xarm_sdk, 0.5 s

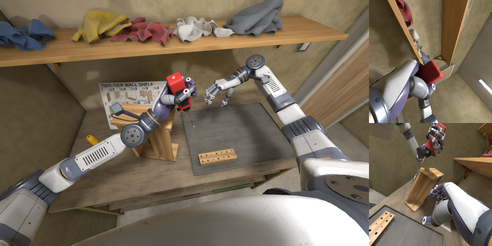R 521 -266 310, -20 39 -90, 2 92 39, 61, tips 15 9 125, 21 85 125, 4 85 125, -13 85 122, -27 87 109. L 420 -117 506, -27 -88 40, -96 23 -14, 0, tips 18 -40 119, 20 -53 120, 6 -43 118, -12 -42 111, -28 -61 110. Base. Head -14 52. Camera 123 -18 737, 60 -15 -79, -24 -97 0
right.set_servo_cartesian([521.1, -266.2, 309.9, 156.5, -11.0, -176.5])
right.set_gripper_position(541)
right.move_thumb(14.9, 9.0, 124.9)
right.move_index(21.2, 85.0, 125.5)
right.move_middle(3.6, 85.2, 125.3)
right.move_ring(-12.7, 85.4, 122.0)
right.move_little(-27.4, 87.4, 108.9)
left.set_servo_cartesian([419.6, -116.8, 505.9, -19.9, -65.0, 94.8])
left.set_gripper_position(0)
left.move_thumb(18.4, -40.2, 119.0)
left.move_index(20.4, -53.3, 120.2)
left.move_middle(5.7, -42.8, 118.0)
left.move_ring(-11.5, -42.2, 111.0)
left.move_little(-27.6, -61.1, 109.8)
base.move(0.0, 0.0, 0.0)
head.move(-13.9, 52.1)

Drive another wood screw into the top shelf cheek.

right.set_servo_cartesian([520.8, -266.0, 309.7, 156.5, -11.0, -176.5])
right.set_gripper_position(539)
right.move_thumb(15.0, 9.3, 124.9)
right.move_middle(3.6, 85.1, 125.3)
right.move_ring(-12.8, 85.6, 122.0)
right.move_little(-28.1, 86.9, 109.3)
left.set_servo_cartesian([477.8, -33.5, 574.2, -22.8, -64.7, 97.1])
left.move_thumb(20.2, -79.0, 93.8)
left.move_index(20.0, -34.0, 111.9)
left.move_middle(5.4, -40.5, 116.9)
left.move_ring(-11.2, -40.5, 109.8)
left.move_little(-22.6, -56.6, 108.8)
base.move(0.1, 0.0, 0.0)
head.move(-13.8, 52.0)
